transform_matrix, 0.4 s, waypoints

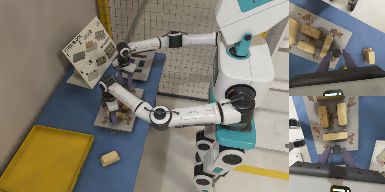R 608 -105 908, 0 0 -100, 96 -28 0, 48. L 613 155 908, 0 0 -100, -52 85 0, 48. Base. Camera 300 920 1942, 13 -67 -73, -98 -19 0
right matrix: 0.278 0.961 0.003 0.608 0.961 -0.278 0.004 -0.105 0.004 0.002 -1.000 0.908; gripper: 0.048
left matrix: -0.854 -0.521 0.000 0.613 -0.521 0.854 -0.003 0.155 0.002 -0.003 -1.000 0.908; gripper: 0.048
base: 0.000 0.000 0.000

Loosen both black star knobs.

right matrix: 0.279 0.960 0.003 0.609 0.960 -0.279 0.004 -0.105 0.005 0.002 -1.000 0.909; gripper: 0.000
left matrix: -0.854 -0.520 0.000 0.613 -0.520 0.854 -0.003 0.154 0.002 -0.002 -1.000 0.908; gripper: 0.008
